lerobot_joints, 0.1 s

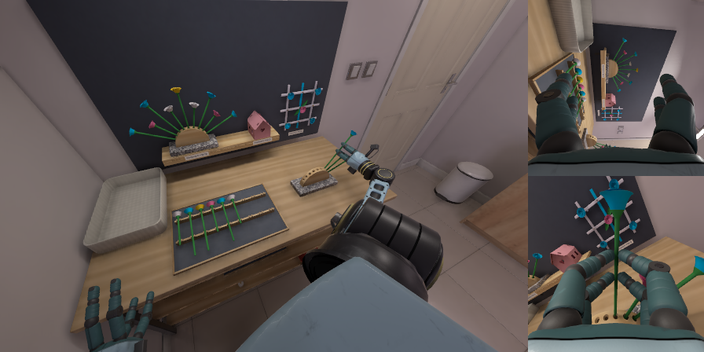R joints 1 27 84 68 88 -58 37, 301 -790 196, 89 -45 -2, -40 -76 -52, 3, tips 18 -9 132, 19 10 132, -19 9 131, -19 -10 130. L joints -31 31 -29 132 -98 -14 -70, 397 70 198, 89 -46 6, -2 8 100, 112, tips 19 66 131, 19 -66 131, -19 -66 131, -19 66 131. Torso joints 747. Base. Head -47 43. Camera 107 -62 652, 50 -53 -69, -73 -68 0
{"right_j1.pos": 0.9, "right_j2.pos": 27.0, "right_j3.pos": 84.2, "right_j4.pos": 67.8, "right_j5.pos": 87.6, "right_j6.pos": -57.9, "right_j7.pos": 37.2, "right_grip.pos": 2, "right_thumb_x.pos": 18.2, "right_thumb_y.pos": -8.6, "right_thumb_z.pos": 131.5, "right_index_x.pos": 18.6, "right_index_y.pos": 10.1, "right_index_z.pos": 131.6, "right_middle_x.pos": -18.6, "right_middle_y.pos": 9.3, "right_middle_z.pos": 131.1, "right_ring_x.pos": -18.6, "right_ring_y.pos": -9.7, "right_ring_z.pos": 130.4, "left_j1.pos": -30.9, "left_j2.pos": 31.4, "left_j3.pos": -28.5, "left_j4.pos": 131.7, "left_j5.pos": -98.0, "left_j6.pos": -13.7, "left_j7.pos": -70.3, "left_grip.pos": 100, "left_thumb_x.pos": 18.6, "left_thumb_y.pos": 66.1, "left_thumb_z.pos": 131.0, "left_index_x.pos": 18.6, "left_index_y.pos": -66.1, "left_index_z.pos": 131.0, "left_middle_x.pos": -18.6, "left_middle_y.pos": -66.1, "left_middle_z.pos": 131.0, "left_ring_x.pos": -18.6, "left_ring_y.pos": 66.1, "left_ring_z.pos": 131.0, "t1.pos": 746.7, "forward.pos": 0.0, "left.pos": 0.0, "turn_left.pos": 0.0, "pan.pos": -47.1, "tilt.pos": 43.2}

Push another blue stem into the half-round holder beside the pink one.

{"right_j1.pos": 1.7, "right_j2.pos": 24.5, "right_j3.pos": 84.0, "right_j4.pos": 67.4, "right_j5.pos": 88.1, "right_j6.pos": -57.6, "right_j7.pos": 34.5, "right_grip.pos": 0, "right_thumb_x.pos": 18.2, "right_thumb_y.pos": -6.5, "right_thumb_z.pos": 130.8, "right_index_x.pos": 18.6, "right_index_y.pos": 6.8, "right_index_z.pos": 130.7, "right_middle_x.pos": -18.6, "right_middle_y.pos": 6.3, "right_middle_z.pos": 129.9, "right_ring_x.pos": -18.6, "right_ring_y.pos": -7.1, "right_ring_z.pos": 129.4, "left_j1.pos": -30.9, "left_j2.pos": 31.4, "left_j3.pos": -28.5, "left_j4.pos": 131.7, "left_j5.pos": -98.0, "left_j6.pos": -13.7, "left_j7.pos": -70.3, "left_grip.pos": 100, "left_thumb_x.pos": 18.6, "left_thumb_y.pos": 66.1, "left_thumb_z.pos": 131.0, "left_index_x.pos": 18.6, "left_index_y.pos": -66.1, "left_index_z.pos": 131.0, "left_middle_x.pos": -18.6, "left_middle_y.pos": -66.1, "left_middle_z.pos": 131.0, "left_ring_x.pos": -18.6, "left_ring_y.pos": 66.1, "left_ring_z.pos": 131.0, "t1.pos": 746.8, "forward.pos": -0.1, "left.pos": -0.2, "turn_left.pos": 0.0, "pan.pos": -47.0, "tilt.pos": 43.2}
